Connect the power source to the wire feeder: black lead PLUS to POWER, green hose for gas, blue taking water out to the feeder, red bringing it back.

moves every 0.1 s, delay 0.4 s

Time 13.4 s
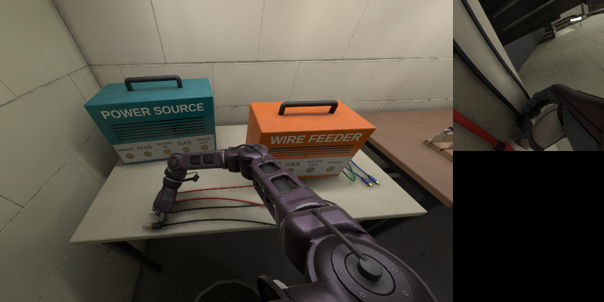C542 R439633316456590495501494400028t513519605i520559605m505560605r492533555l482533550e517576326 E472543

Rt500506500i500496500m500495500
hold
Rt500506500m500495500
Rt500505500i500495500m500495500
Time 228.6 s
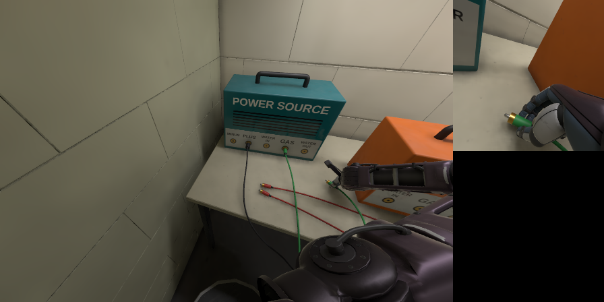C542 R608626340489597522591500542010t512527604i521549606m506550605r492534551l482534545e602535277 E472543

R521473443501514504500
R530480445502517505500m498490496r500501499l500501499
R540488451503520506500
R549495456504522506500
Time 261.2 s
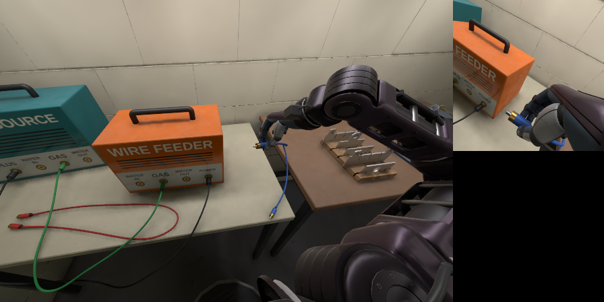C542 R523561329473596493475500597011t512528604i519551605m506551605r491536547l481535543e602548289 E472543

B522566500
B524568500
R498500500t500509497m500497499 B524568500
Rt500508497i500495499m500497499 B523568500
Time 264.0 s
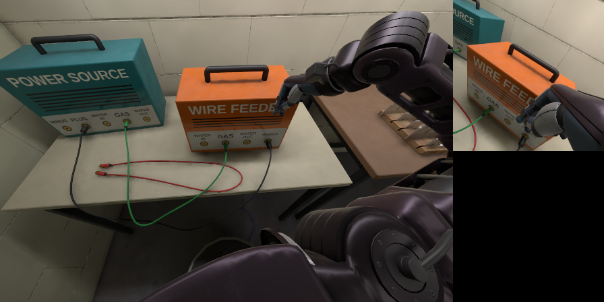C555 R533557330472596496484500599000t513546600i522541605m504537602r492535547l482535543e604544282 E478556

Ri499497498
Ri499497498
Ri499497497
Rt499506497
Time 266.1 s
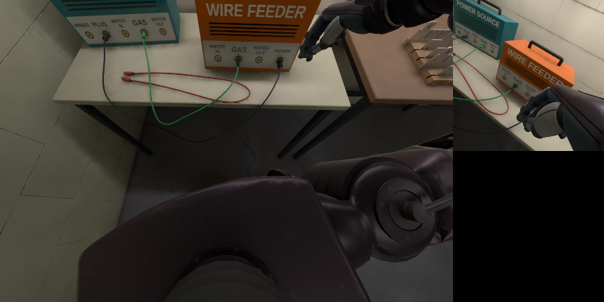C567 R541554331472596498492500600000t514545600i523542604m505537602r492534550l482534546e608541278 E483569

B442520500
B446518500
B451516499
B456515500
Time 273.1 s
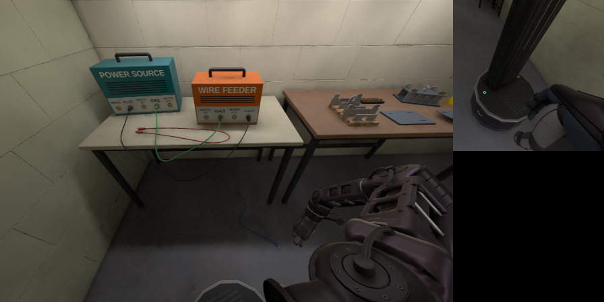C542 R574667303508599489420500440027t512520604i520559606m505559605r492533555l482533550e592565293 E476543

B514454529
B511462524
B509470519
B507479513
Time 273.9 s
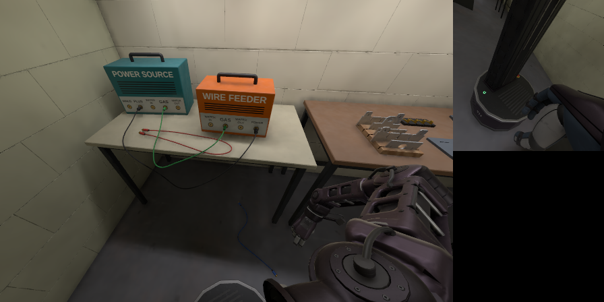C542 R573667302508599489420500440027t512519604i520559606m505559605r492533555l482533550e592565294 E476543

hold
hold
R499501500
R499503499e500504500
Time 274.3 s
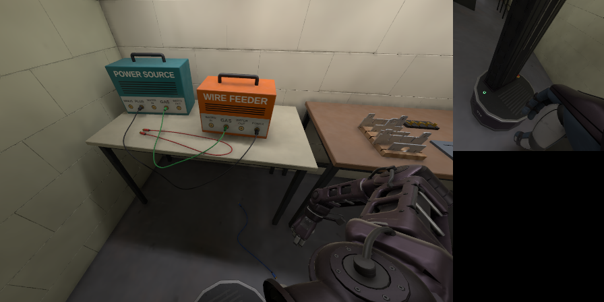C542 R574667302508599489420500440027t512520604i520559606m505559605r492533555l482533550e593565296 E476543

R499508499e500509500
R500512500e500514500
R499516500e500517500
R499520500e500521500
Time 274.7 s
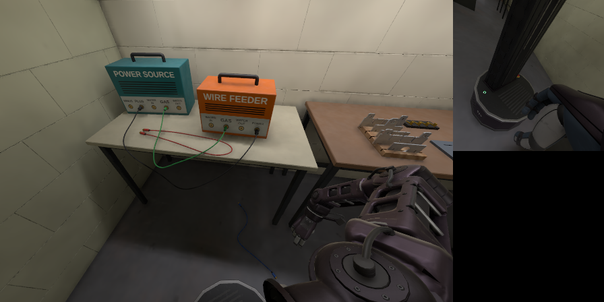C542 R574668302508599489420500440027t512520604i520559606m505559605r492533555l482533550e593565296 E476543

R499524500e499525501
R500527500e497527502
R499525500e498525502
R499523500e499524501
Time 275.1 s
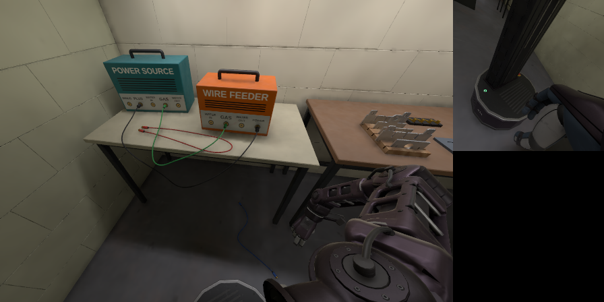C542 R574668302508599489420500440027t512519604i520559606m505559605r492533555l482533550e593565296 E476543

R499522499e500523500
R500522499e500523500
R500521500e500522500
R499522500e500523500
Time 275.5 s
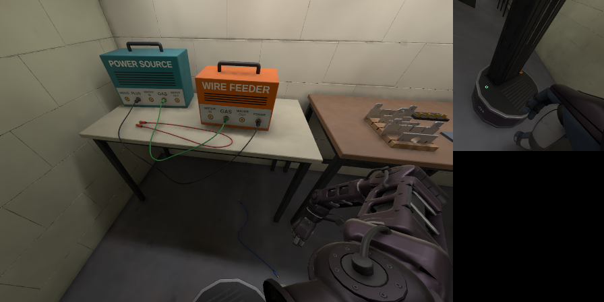C542 R574669302508599489420500440027t512520604i520559606m505559605r492533555l482533550e592565297 E476543

R499523500e500524500
R499524500e500525500
R499523500e500524500
R499523499e500524500
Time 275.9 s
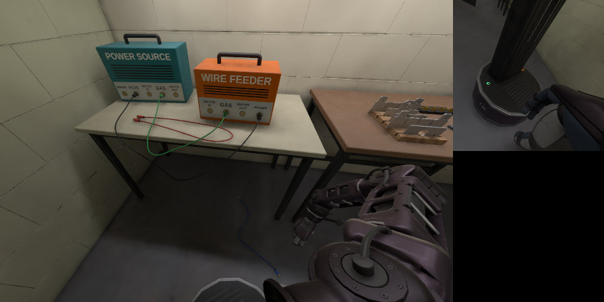C542 R574669302508599489420500440027t512519604i520559606m505559605r492533555l482533550e592565297 E476543

R500522499e500523500
R500522500e500523500
R500523500e499524500
R499520500e500521500
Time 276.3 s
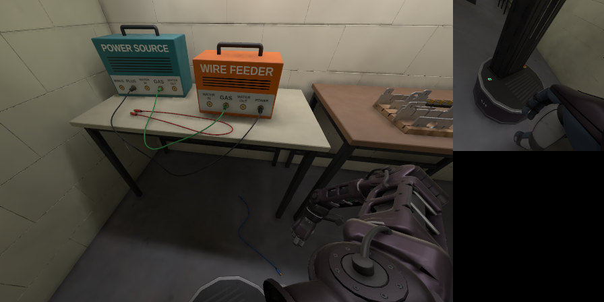C542 R574669302508599489420500440027t512520604i520559606m505559605r492533555l482533550e592565297 E476543

R499520500e500521500
R499521500e500522500
R500522499e500522500
R500522499e500523500
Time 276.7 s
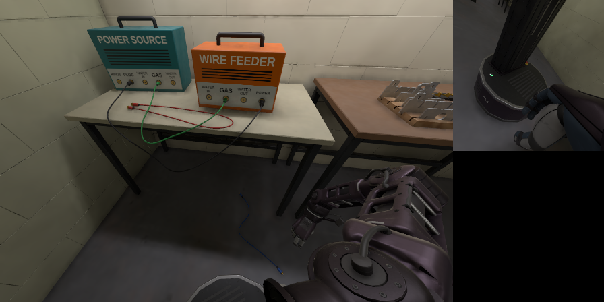C542 R574669302508599489420500440027t512519604i520559606m505559605r492533555l482533550e592566297 E476543

R499521500e500523500
R499521500e500522500
R500522500e500523500
R500523500e500524500
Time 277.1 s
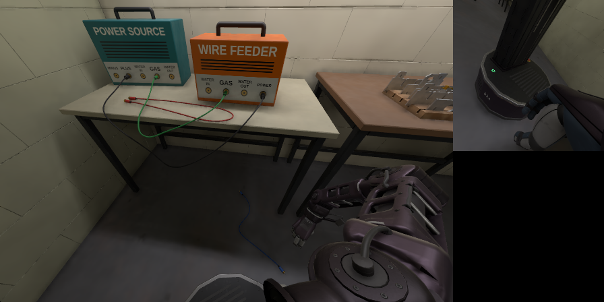C542 R574669302508599489420500440027t512520604i520559606m505559605r492533555l482533550e592565297 E476543

R500523500e500524500
R499520500e501522499
R499517500e502519498
R500513500e502515498
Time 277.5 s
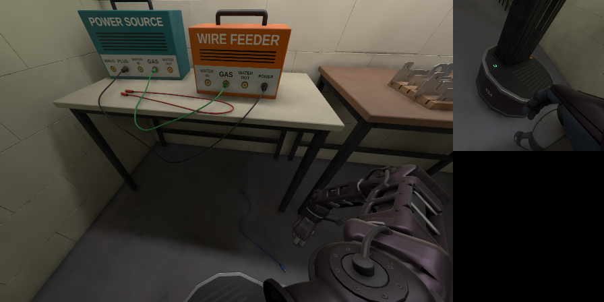C542 R574669302508599489420500440027t512520604i520559606m505559605r492533555l482533550e592565297 E476543

R500509500e501510499
hold
R499502499
hold
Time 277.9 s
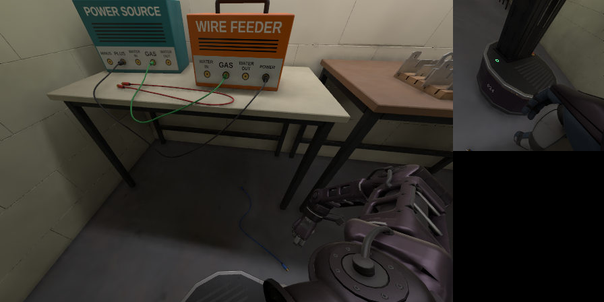C542 R574668302508599489420500440027t512520604i520559606m505559605r492533555l482533550e593564296 E476543

hold
hold
hold
R499502500e500503500
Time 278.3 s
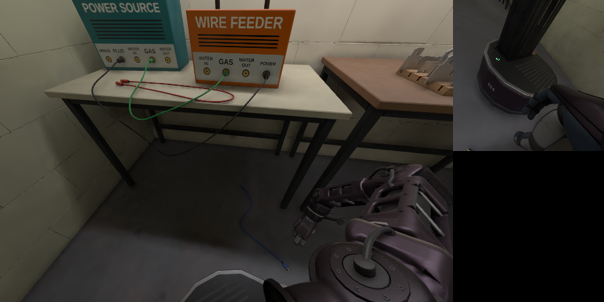C542 R574667302508599489420500440027t512519604i520559606m505559605r492533555l482533550e593565296 E476543

R499506500e500507500
R500511500e500512500
R500515500e500516500
R500519500e500520500
R499523500e499524500
R499527500e497526502
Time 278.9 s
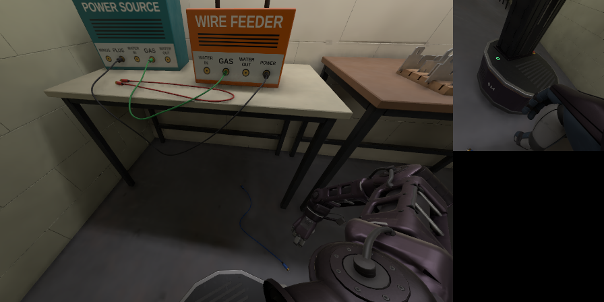C542 R574667302508599489420500440027t512520604i520559606m505559605r492533555l482533550e593565296 E476543

R500525499e497525502
R500520500e499520501
R500519500e500519501
R499522500e500523501
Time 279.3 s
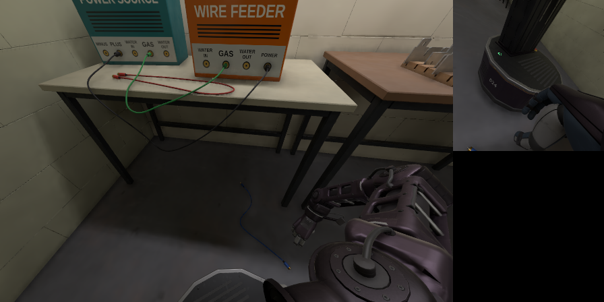C542 R574668302508599489420500440027t512519604i520559606m505559605r492533555l482533550e593565296 E476543

R500523499e500524500
R499523500e500524500
R499522500e500524500
R500523500e499524500
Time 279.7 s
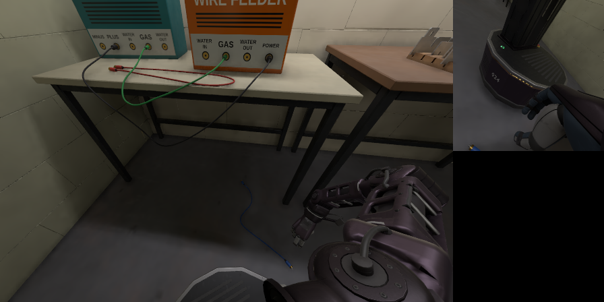C542 R574669302508599489420500440027t512520604i520559606m505559605r492533555l482533550e592566297 E476543

R500520500e500521500
R500521500e500521501
R499522500e500523500
R500522499e500523500
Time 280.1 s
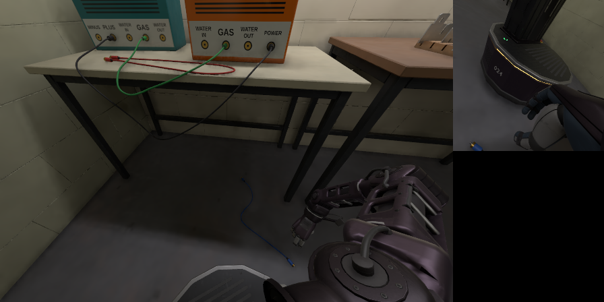C542 R574669302508599489420500440027t512520604i520559606m505559605r492533555l482533550e592567297 E476543

R500522500e500523500
R500523500e500524500
R499523500e500524500
R499522500e500523500
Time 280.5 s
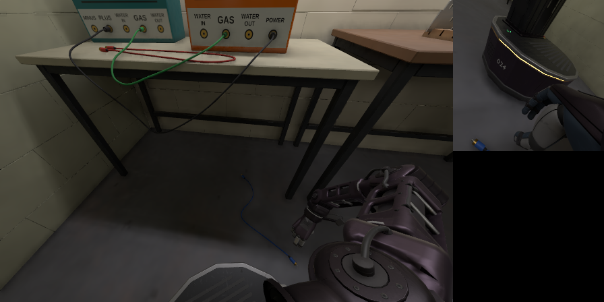C542 R574669302508599489420500440027t512520604i520559606m505559605r492533555l482533550e592566297 E476543

R500522500e500523500
R500523500e499524500
R500520500e500521500
R500521499e500522501
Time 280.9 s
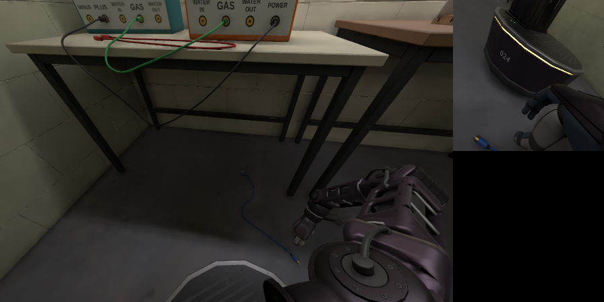C542 R574669302508599489420500440027t512520604i520559606m505559605r492533555l482533550e592566297 E476543

R500522500e500523500
R500523500e500524500
R499522500e500523500
R499522500e500523500
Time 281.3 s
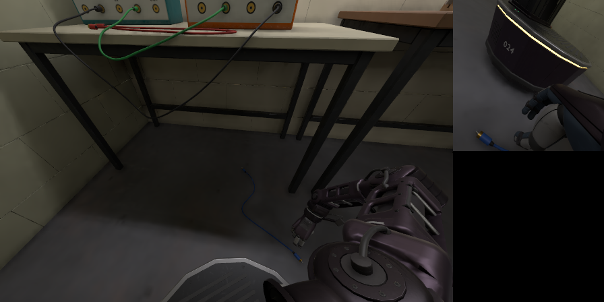C542 R574669302508599489420500440027t512520604i520559606m505559605r492533555l482533550e592566297 E476543

R500520500e501521499
R500516500e503519498
R500512500e502515498
R500508500e501509499
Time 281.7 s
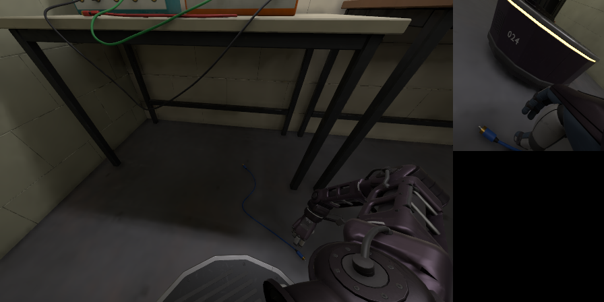C542 R574669302508599489420500440027t512520604i520559606m505559605r492533555l482533550e592566297 E476543

hold
hold
hold
hold
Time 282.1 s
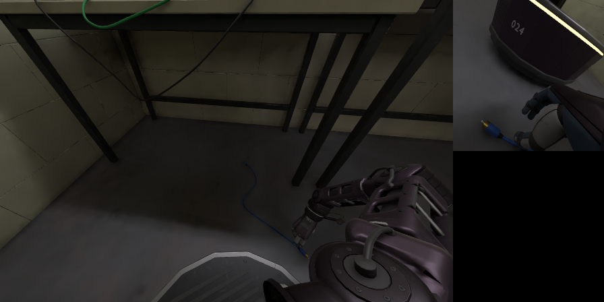C542 R574667302508599489420500440027t512520604i520559606m505559605r492533555l482533550e593565296 E476543

hold
R504508496500499500500t500502500i500498500m500499500
R508516493t501508499i500495499m500496499r500501499l500500499
R510522490500498500500t500503499i500497499m500498499r499500500e495519499
R509524491t501510497i500494498m500494498r500500499l500500498e494523498
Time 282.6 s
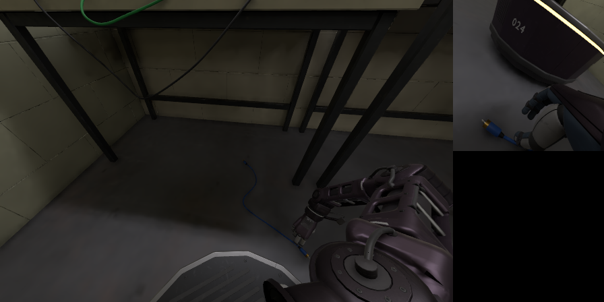C542 R574667302508599489420500440027t512520604i520559606m505559605r492533555l482533550e593564296 E476543

R508524492t500497501i500501501m500501501r500500501l500500501e493523498
R505521495500499500500i500502501m500501501l500500501e492521499
R502515497e495516497
R501509499
